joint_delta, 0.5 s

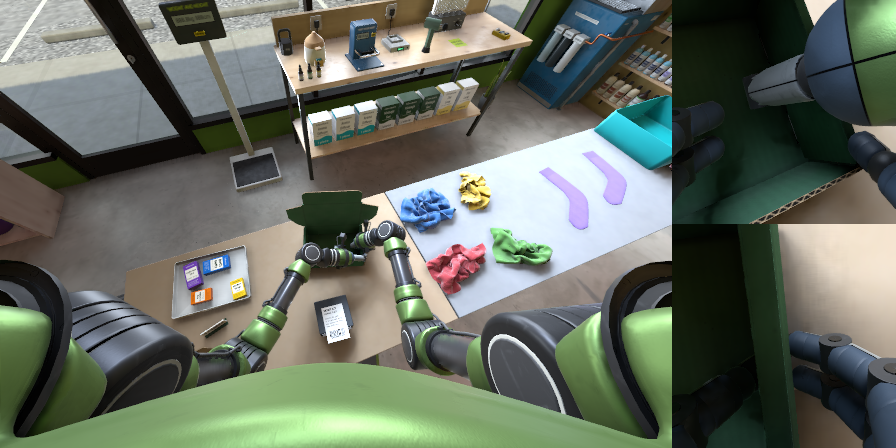R joints -5 0 84 42 -74 80, 502 -110 827, 21 2 -98, 4 -100 -2, 6, tips 0 -12 145, 12 10 146, -12 11 146. L joints -24 -7 90 65 -59 58, 456 -68 876, 46 -43 -78, -37 -89 27, 75, tips 0 48 145, 12 -44 147, -12 -44 147. Torso joints 746. Base. Head 0 60. Camera 98 1 1735, 50 0 -87, 0 -100 0

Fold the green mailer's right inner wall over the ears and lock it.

R500501501500498502494t500504498i500495497m500496498 L497506477496509491487t500493501i500500500m500500500 T499
